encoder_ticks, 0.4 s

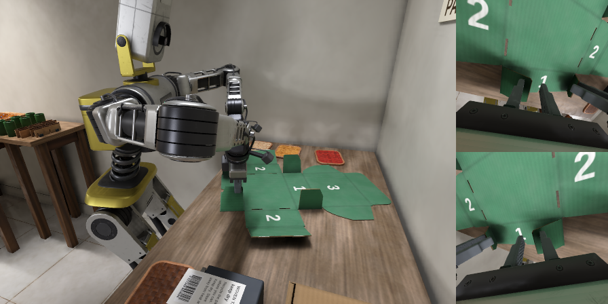R joints 102 46 -115 128 92 -51 74, 328 -81 65, -2 36 -93, 5 -93 -36, 32. L joints 98 41 -110 129 84 -53 91, 320 52 65, 2 -36 -93, 5 -93 36, 32. Torso joints 359. Base. Camera 351 -780 465, -7 92 -38, 100 6 -3
3207,2568,739,3499,3100,1464,2895,32,3161,2517,792,3520,3007,1442,3088,32,359,0,0,2048

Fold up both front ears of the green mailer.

3156,2542,709,3475,3044,1543,2906,32,3109,2490,760,3493,2929,1514,3114,32,358,0,0,2048
